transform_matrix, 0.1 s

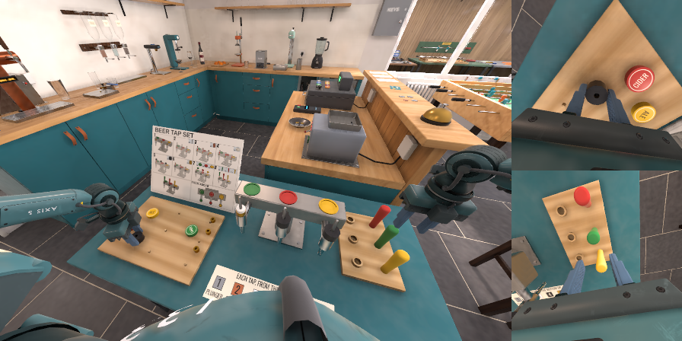R 441 -340 186, 0 0 -100, -10 -100 0, 46. L 334 483 33, 0 -1 -100, 92 40 0, 36. Base. Head 11 40. Camera 113 16 592, 75 15 -64, 19 -98 0
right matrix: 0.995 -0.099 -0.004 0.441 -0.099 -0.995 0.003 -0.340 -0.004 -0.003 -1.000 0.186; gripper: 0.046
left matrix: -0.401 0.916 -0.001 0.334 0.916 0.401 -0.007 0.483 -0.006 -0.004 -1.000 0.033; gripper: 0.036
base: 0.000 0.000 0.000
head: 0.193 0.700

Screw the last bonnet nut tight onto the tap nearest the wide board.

left matrix: -0.409 0.913 -0.001 0.334 0.912 0.409 -0.007 0.483 -0.005 -0.004 -1.000 0.039; gripper: 0.000
